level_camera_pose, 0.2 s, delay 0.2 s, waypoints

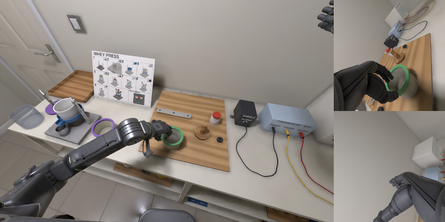R 335 50 370, -24 0 97, 92 33 23, 81, tips 13 -10 103, 18 89 104, 3 90 105, -11 90 102, -24 88 86. L -14 516 299, 8 98 17, -81 16 -56, 28, tips 12 -19 105, 20 -60 106, 5 -60 105, -8 -34 56, -18 -33 50. Base. Camera 1494, 0 75 66, 100 0 0
R584513343476500597592533523081t500500500i500500500m500500500r500500500l500500500 L497629325508598517419516444028t500500500i500500500m500500500r500500500l500500500 B500500500

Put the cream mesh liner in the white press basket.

R584513343476499597592533523081 L497636325508598517420517443028l501500499 B500500501
